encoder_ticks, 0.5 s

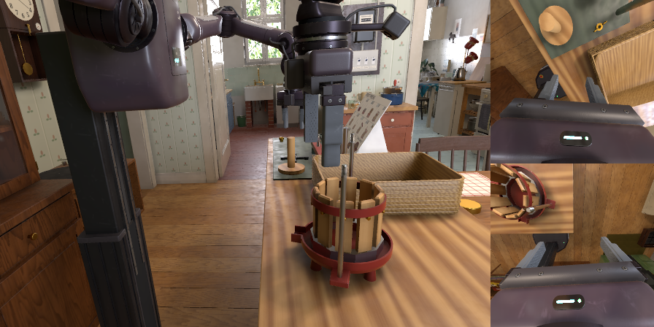R joints -17 122 15 121 -69 24 135, 392 -350 337, 0 0 -100, 0 -100 0, 110. L joints 116 62 -130 105 -70 7 6, 454 341 227, 1 -1 -100, 84 -55 1, 54. Torso joints 917. Base. Camera 301 -756 447, -3 95 -31, 100 1 -6
1856,3441,2222,3430,1261,2318,3585,110,3366,2756,566,3239,1254,2129,2119,54,917,0,0,2048

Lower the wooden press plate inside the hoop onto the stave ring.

1855,3441,2222,3429,1261,2317,3585,110,3283,2833,586,3064,1266,2126,1884,54,917,0,0,2048
